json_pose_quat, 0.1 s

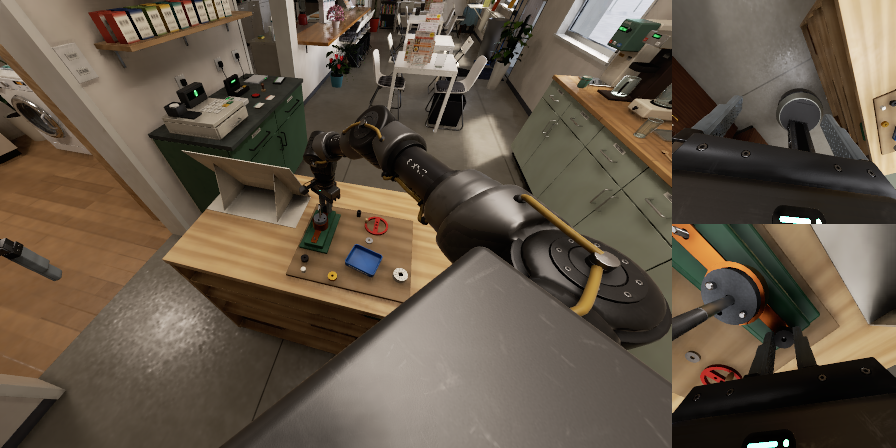R 654 -368 75, 0 0 -100, 98 19 0, 25. L 549 315 360, 0 0 -100, 0 -100 0, 110. Head -35 49. Camera 115 -44 711, 53 -37 -76, -57 -82 0
{"right": {"position": [0.654, -0.368, 0.075], "rotation": [0.001, 0.635, 0.773, -0.001], "gripper": 0.025}, "left": {"position": [0.549, 0.315, 0.360], "rotation": [0.000, 1.000, 0.000, 0.000], "gripper": 0.110}, "head": [-0.603, 0.863]}

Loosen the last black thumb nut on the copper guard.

{"right": {"rotation": [0.001, 0.637, 0.771, -0.001], "gripper": 0.000}}
